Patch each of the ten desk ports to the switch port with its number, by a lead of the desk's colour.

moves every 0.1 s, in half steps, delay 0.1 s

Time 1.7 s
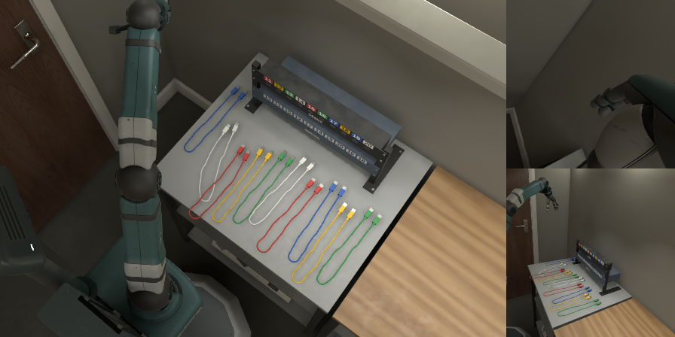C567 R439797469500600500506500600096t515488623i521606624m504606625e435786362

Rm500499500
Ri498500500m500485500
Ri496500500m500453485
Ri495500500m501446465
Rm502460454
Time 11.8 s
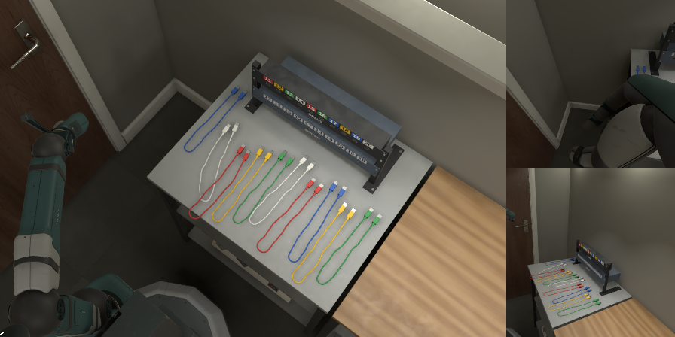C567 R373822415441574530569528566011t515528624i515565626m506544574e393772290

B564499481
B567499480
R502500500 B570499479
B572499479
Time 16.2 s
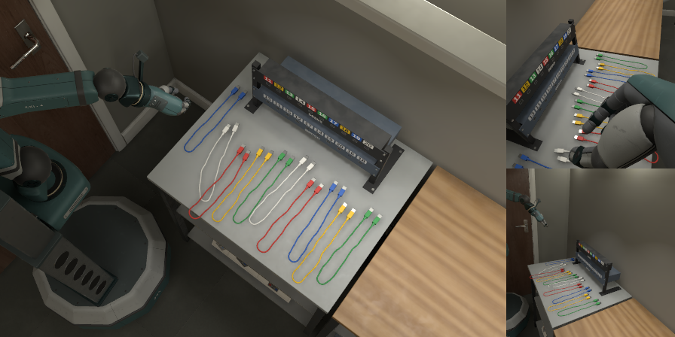C567 R451822434522574563575529440011t515528624i515565626m506544574e329772397

B508499445
R500500500 B507499451
B505499457
B505499463
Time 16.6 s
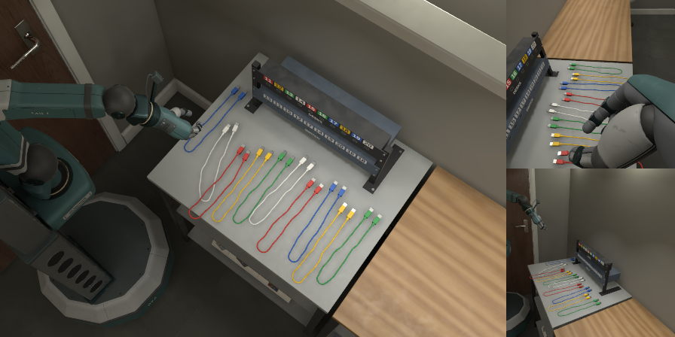C567 R459822417532574558564529428011t515528624i515565626m506544574e333772400

B504499468
R500500500 B503499476
B501499484
R498500502 B501499490
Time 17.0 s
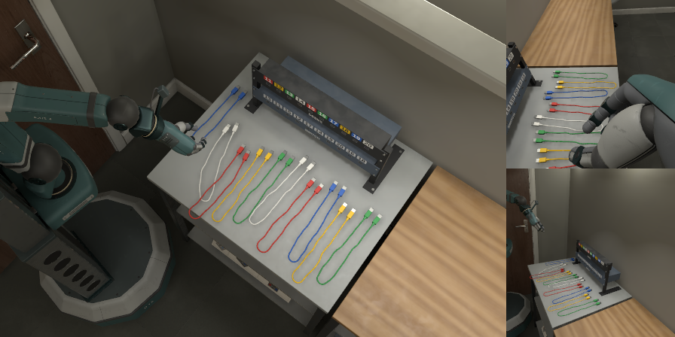C567 R463822406538574555556529423011t515528624i515565626m506544574e336772402

R500500502
hold
hold
hold
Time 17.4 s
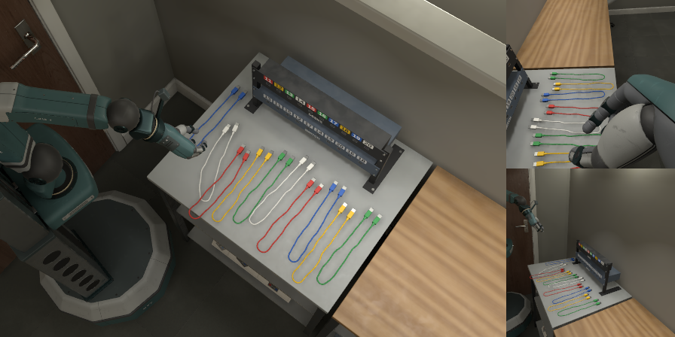C567 R463823405539574555556529422011t515528624i515565626m506544574e336772402

R506522506500498496500 B500500500
R511546513500496494500
R517572519501496490500
R522588524499494488500
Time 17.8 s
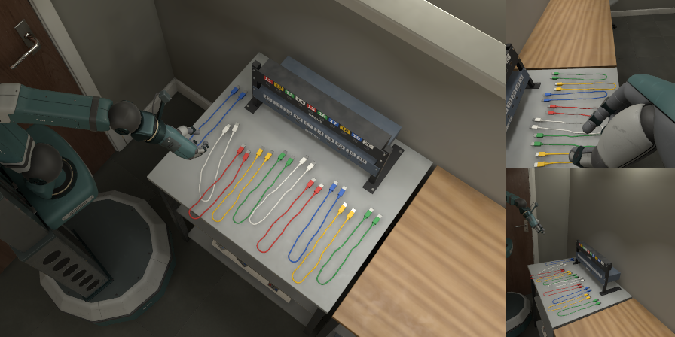C567 R464827406540573555557527423011t515528624i515565626m506544574e337772402

R524598528499492486500
R524600528499494486500
R524600526501494484500
R524600528501494484500
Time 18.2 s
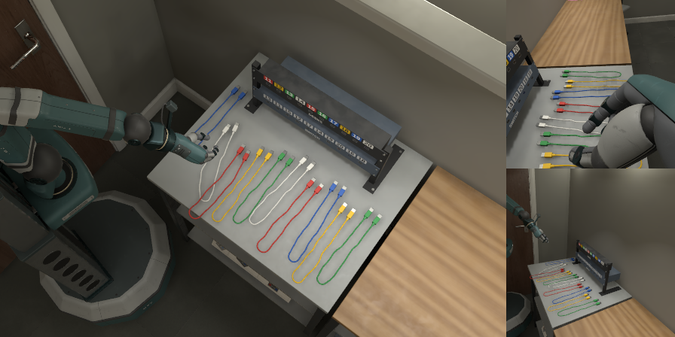C567 R469846412543570557563521425011t515528624i515565626m506544574e345771402

R524600528501494486500
R524600526501494486500
R522600526501494486500
R524600526501494486500
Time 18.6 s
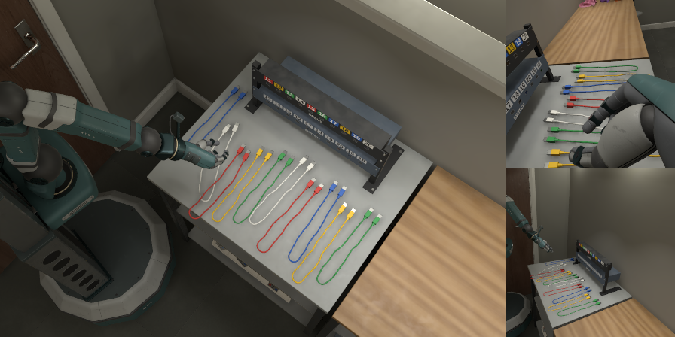C567 R475867418548565559568515429011t515528624i515565626m506544574e363772402

R524600528501494484500
R524598528501494484500
R524598526501494484500
R522596526501494486500
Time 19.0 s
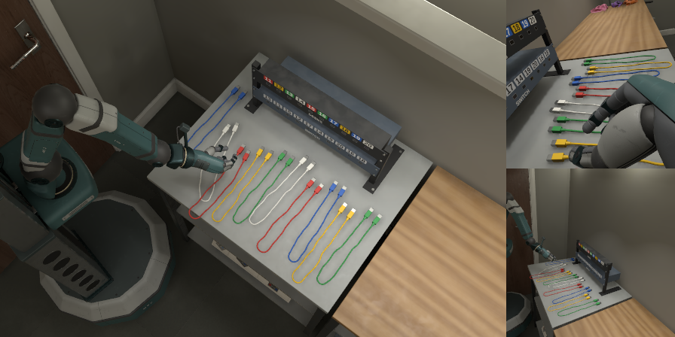C567 R480888423552559562573508432011t515528624i515565626m506544574e388781405

R516582521501496488500
R511564515501498490500
R503546510501498492500
R499534508
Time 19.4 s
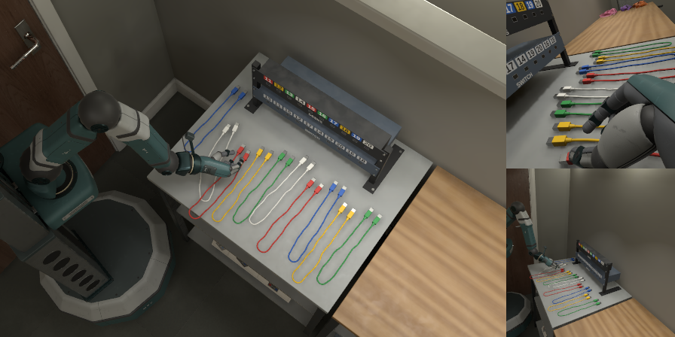C567 R484905428555554564575501434011t515528624i515565626m506544574e407795409

R500518504
hold
R500498500500500498500
hold
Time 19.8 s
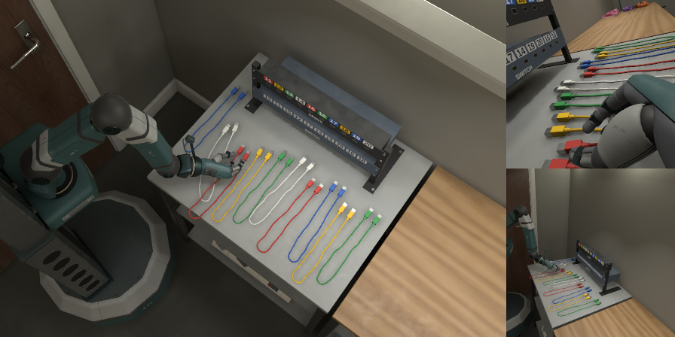C567 R484910429555553564576500435011t515528624i515565626m506544574e412799410

hold
R512508501
R522516504500500502500
R524522504
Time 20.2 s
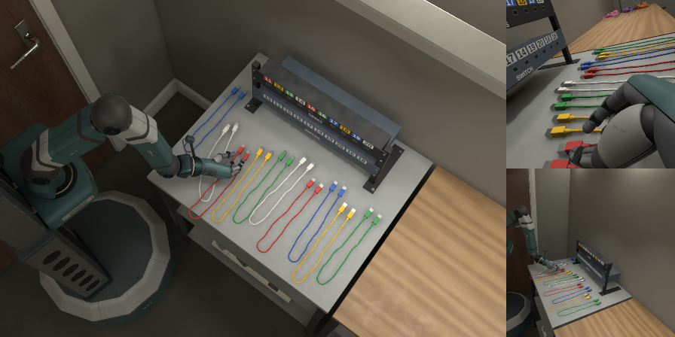C567 R484910429556553564576500435011t515528624i515565626m506544574e412800410

R520522502
R512524501
R506520500
R502512502
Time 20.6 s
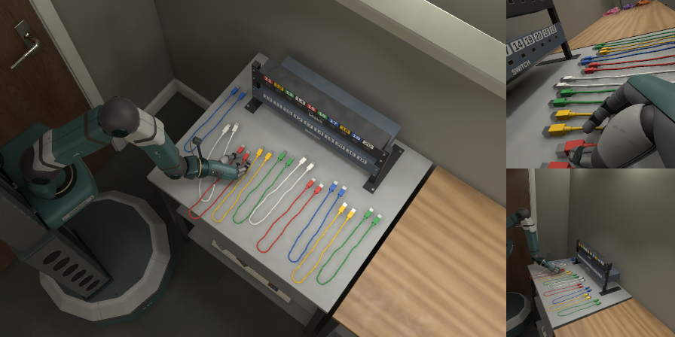C567 R489916430555553564576500435011t515528624i515565626m506544574e417805411

R504502504
R503500508500498500500
R503502508
R504504506
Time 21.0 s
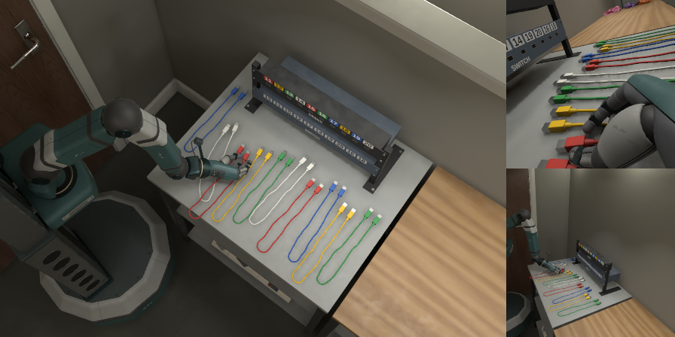C567 R489917431555553565576500435011t515528624i515565626m506544574e417806411

R502506502
R500506502
hold
Ri500500499
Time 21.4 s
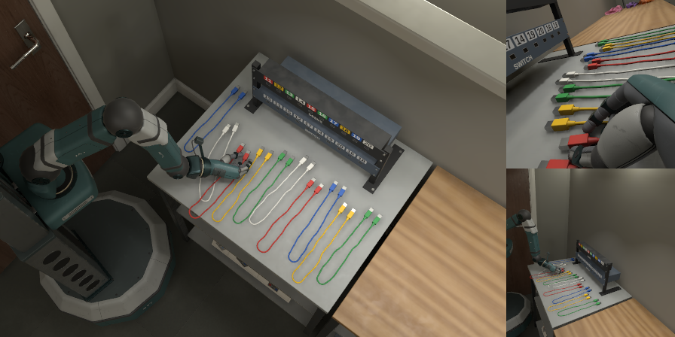C567 R490917432554553565577500436011t516529624i515565626m506544574e417807412

hold
Rt499505500i500495500
Ri500496500
Ri500496500
Rt499505500i500494500
hold
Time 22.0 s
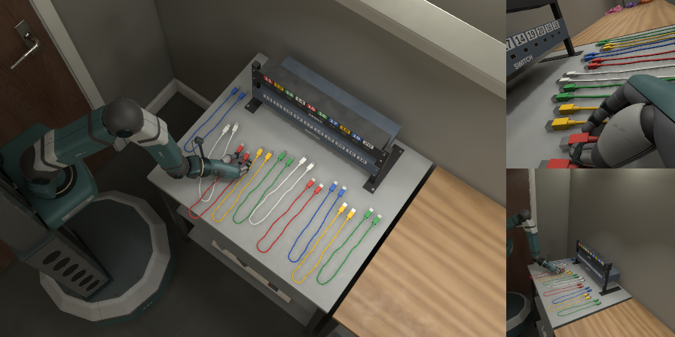C567 R490917432554553565577500436005t517533625i516563626m506544574e417807412

Rt498505500i500493500
Rt499504498i500494498
Rt500511496i502488495m500500497
Rt501518493i503482492
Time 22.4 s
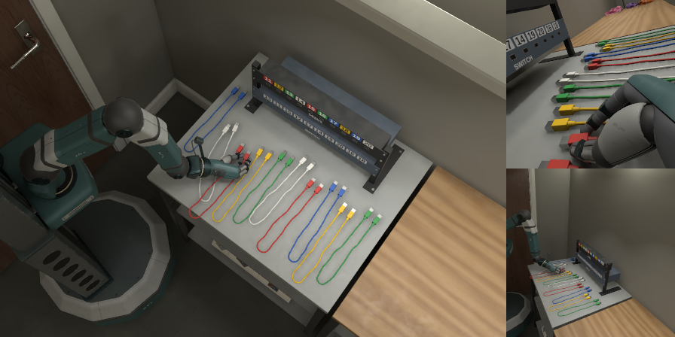C567 R490917432555553565577500436003t516534625i516560627m506544574e417807412

Rt501519493i503482493m500500497
Rt500519493m500500497
Rm500500497
Rm500500497
hold
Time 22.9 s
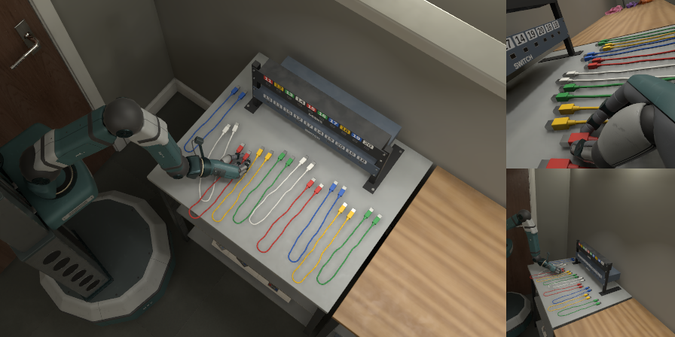C567 R490917432554553565577500436001t517535624i516558625m506544569e417807412

Rm500500497
R500500500
R500486498m500500497
R502468500
R509450511500498500500t500513496i501488496m500500497
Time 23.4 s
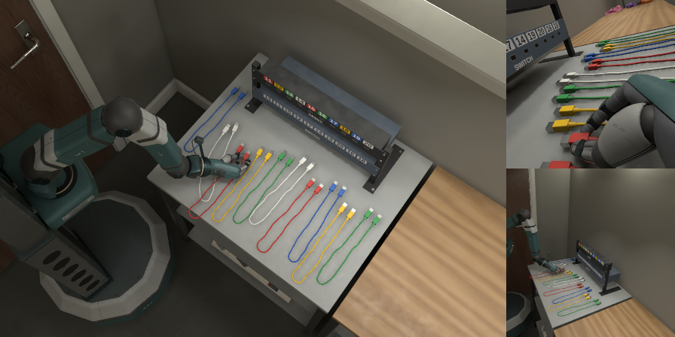C567 R490914432554553565577500436001t516535624i516559625m506544565e416804411

R522440526500496500500t500508498i501492498m500501498
R539436547500492500500
R549438566500490500500
R556444575500488500500
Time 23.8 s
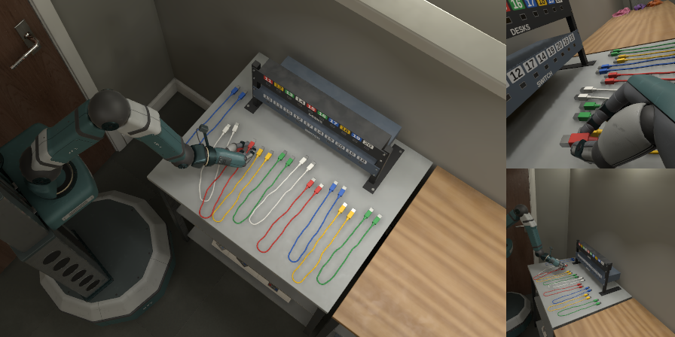C567 R497902441551553568580500440002t516535625i516559626m506545563e409797414

R560454575500490500500t500510497i501491497
R555472562500492500500t501512496i502489496
R546488550500494500500t501513495i502487495
R535498537500496500500t501515495i502485495
